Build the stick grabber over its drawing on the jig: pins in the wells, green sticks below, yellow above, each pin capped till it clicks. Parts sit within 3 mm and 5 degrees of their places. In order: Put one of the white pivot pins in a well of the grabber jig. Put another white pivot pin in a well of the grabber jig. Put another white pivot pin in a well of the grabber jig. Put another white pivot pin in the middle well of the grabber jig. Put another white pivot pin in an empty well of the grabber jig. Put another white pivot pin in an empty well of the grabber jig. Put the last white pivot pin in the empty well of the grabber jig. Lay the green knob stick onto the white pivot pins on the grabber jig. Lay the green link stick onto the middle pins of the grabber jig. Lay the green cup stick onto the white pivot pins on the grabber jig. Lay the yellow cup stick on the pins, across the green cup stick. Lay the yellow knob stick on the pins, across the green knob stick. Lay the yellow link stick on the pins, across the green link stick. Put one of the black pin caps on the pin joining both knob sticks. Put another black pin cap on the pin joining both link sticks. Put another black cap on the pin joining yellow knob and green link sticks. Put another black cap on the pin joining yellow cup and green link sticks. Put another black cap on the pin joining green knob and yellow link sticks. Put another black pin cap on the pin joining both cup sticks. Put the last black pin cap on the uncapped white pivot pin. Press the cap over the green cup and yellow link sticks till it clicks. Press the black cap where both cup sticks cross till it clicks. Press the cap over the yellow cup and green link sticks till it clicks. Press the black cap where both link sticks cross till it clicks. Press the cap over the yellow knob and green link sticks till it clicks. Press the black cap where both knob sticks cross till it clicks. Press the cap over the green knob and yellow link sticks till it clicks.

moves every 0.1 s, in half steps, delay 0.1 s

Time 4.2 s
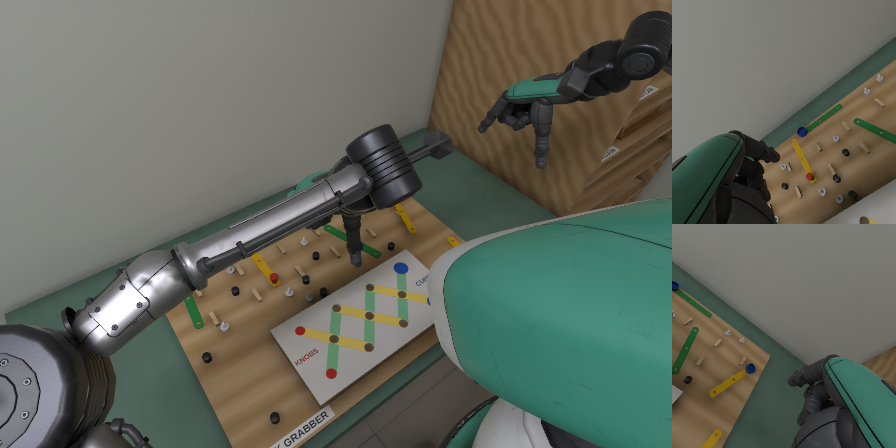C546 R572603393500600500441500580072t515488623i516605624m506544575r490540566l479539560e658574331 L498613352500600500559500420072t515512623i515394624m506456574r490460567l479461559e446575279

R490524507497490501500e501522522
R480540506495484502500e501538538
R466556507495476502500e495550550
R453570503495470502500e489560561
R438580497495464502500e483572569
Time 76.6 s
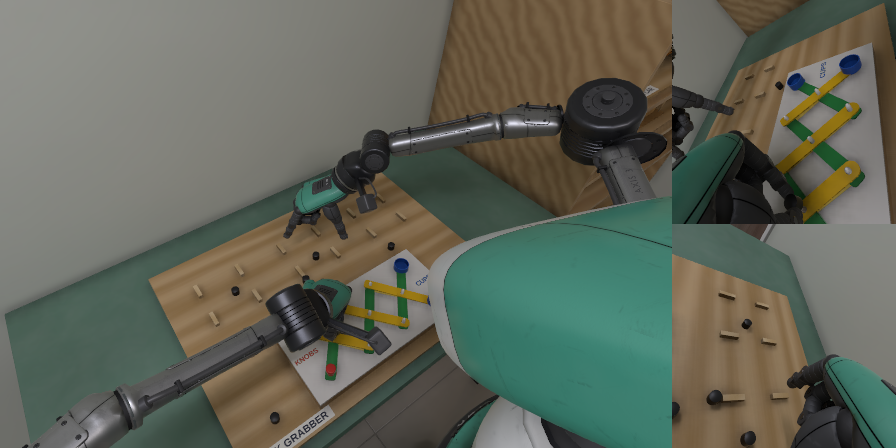C546 R490657389500600501400500498070t516489623i515604624m507544574r490541566l478539560e594583379 L500661341500600501467501406003t516466624i516441625m507455562r490458556l478458551e434590259

Rt499503501i499497501
Rt500509501i500491501 L498502499498500499500
Rt500511501i500489501 L497504501
Rt500512500i500488500 L497508501
Rt500511500i500488500 L500512500
R501500498t500512500i500487500 L501512498
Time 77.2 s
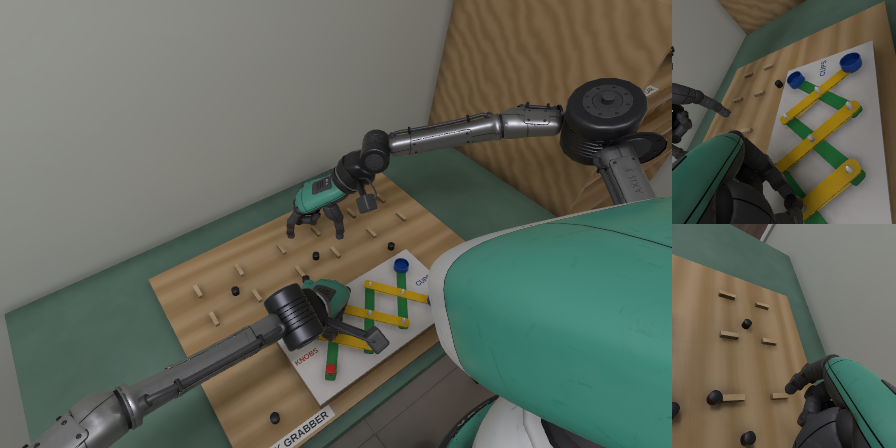C546 R490657389500600501400500498054t515500624i515593625m507544574r490541566l478539560e594583379 L499662341500600500467500406003t516466624i516441625m507455562r490458556l478458551e434591259

R501504498t500513500i500487500 L501510498
R500518500t500512500i500488500
R500530500498500499500t500510500i500488500
R500532500t500509500i500495500
R500526500t500507500i500496500
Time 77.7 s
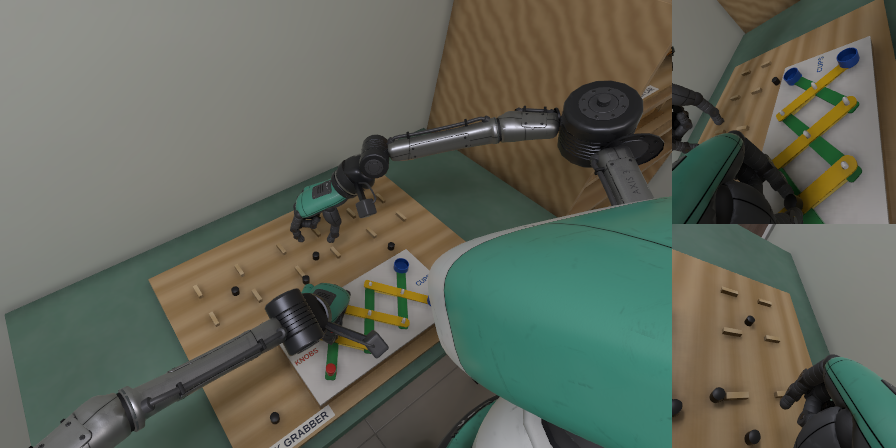C546 R490660389500600501400500498026t515517625i515573625m507544574r490541566l478539560e594585380 L500664341500600500467500406003t516466624i516442625m507455562r490458556l478458551e434592259

R501522498t500502499i500495499l501500499
R501516498t500501500i500498500l501500500
R500512500t500502500i500499500 L500500500
R500510500t500506499i500496499m500500499r500500499l500501499
Rt500501500i500499500m499500500r500499500l500501500
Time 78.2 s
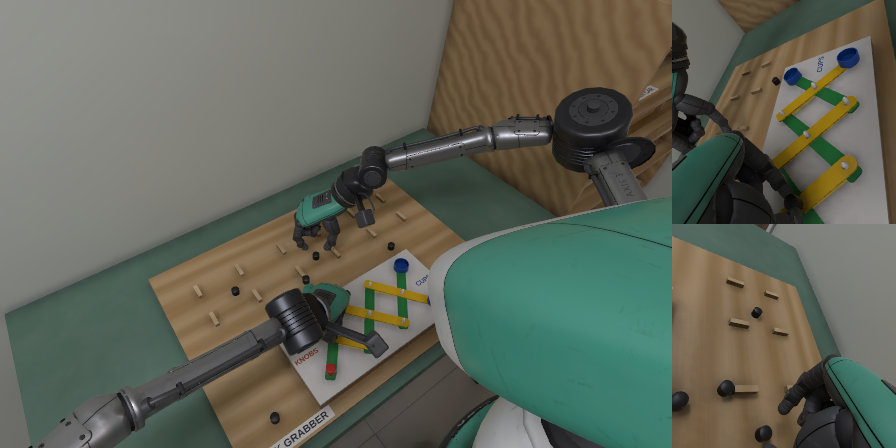C546 R490666389500600500400500498018t515523624i515569625m507544574r490541566l479539560e593588380 L499664341500600500467501406003t516466624i516442625m507455562r490458556l478458551e434592259

Ri500501500
Ri500503501m500500501r500500501l500500501
hold
hold
R500502500t500501500 Lt500490497i501509497
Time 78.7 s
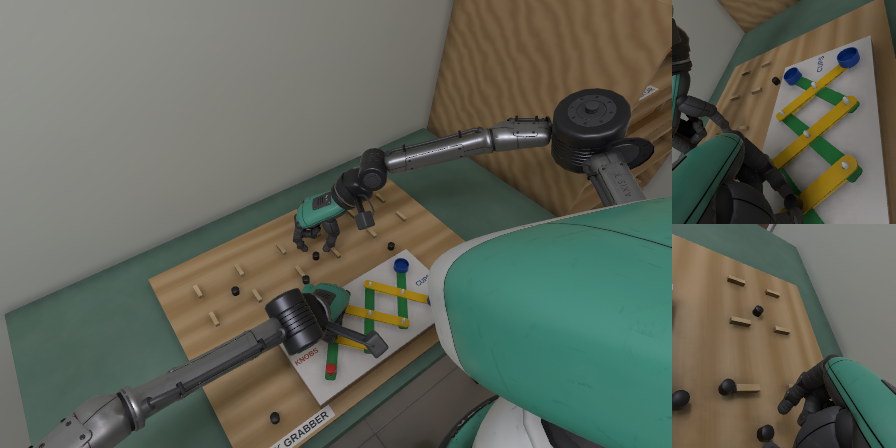C546 R490666389500600500400500498017t515525624i515569625m506544574r490540566l479539560e593588380 L499664341500600500467500406003t516466624i516442625m507455562r490458556l478458551e434592260

R501512503t500505500i500495500 Lt500495499i501505499
R501524503 L500502500t500501500i500499500
R502526501t500505500i500495500
R500520500t500504500i500495500 L500500500t501502500i500499500
R500508500t500504500i500495500 L501496498i500498500
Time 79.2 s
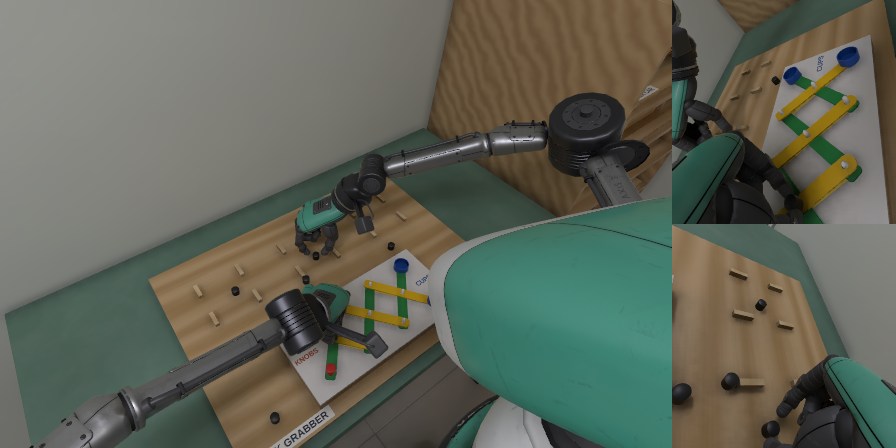C546 R491671389500600500400500498009t515530624i515564626m507544574r490540566l479539560e592590381 L499664341500600500467500406005t515468624i516440625m507455562r490458556l478458551e434592260

Rt500504500i500494500 L501492498t500503500i499497500
Rt500504500i501494500 L500486500t499507500i499492500m500500502r500502503l500501501
R500500500t499500500i501497500 L500478500m500501507r500502506l501502505
Rt500504498i501495498m500500499r500500499l500500499 L495470491500504500500m500501505r500501505l500501504
Rt501509497i501491497m500500497r500500497l500500497 L485468478500510500500i500498500m500503505r500500503l500501503
